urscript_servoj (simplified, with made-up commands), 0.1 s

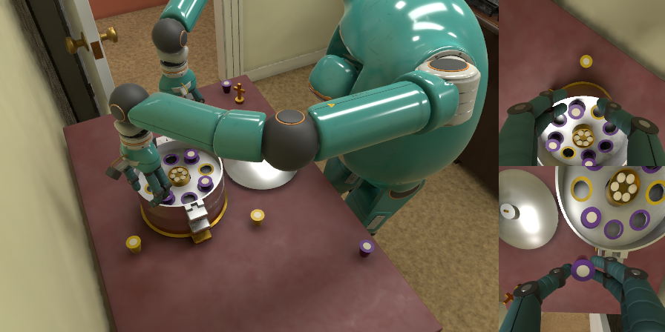R joints 103 35 -90 78 104 -78 42, 501 -37 964, -1 0 -100, 94 35 -1, 24, tips 0 -21 145, 12 20 146, -12 19 147. L joints 95 42 -83 62 -86 83 -4, 597 179 962, 7 7 -100, 71 -70 0, 43, tips 0 31 146, 12 -29 147, -12 -29 147. Torso joints 486. Base. Camera 469 762 1680, -11 -65 -75, -99 17 0
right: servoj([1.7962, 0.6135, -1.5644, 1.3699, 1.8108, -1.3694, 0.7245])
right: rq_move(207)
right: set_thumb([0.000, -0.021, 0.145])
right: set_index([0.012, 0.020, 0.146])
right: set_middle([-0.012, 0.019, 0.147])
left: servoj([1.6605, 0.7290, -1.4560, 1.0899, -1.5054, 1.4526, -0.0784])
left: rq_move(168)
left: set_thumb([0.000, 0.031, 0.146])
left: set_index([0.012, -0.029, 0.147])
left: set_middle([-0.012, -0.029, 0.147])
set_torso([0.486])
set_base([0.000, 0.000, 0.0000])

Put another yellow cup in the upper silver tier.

right: servoj([1.8303, 0.4579, -1.5389, 1.1250, 1.8336, -1.4284, 0.6413])
right: rq_move(237)
right: set_thumb([0.000, -0.018, 0.145])
right: set_index([0.012, 0.017, 0.146])
right: set_middle([-0.012, 0.017, 0.146])
left: servoj([1.6438, 0.7346, -1.4794, 1.0686, -1.5911, 1.3663, -0.3307])
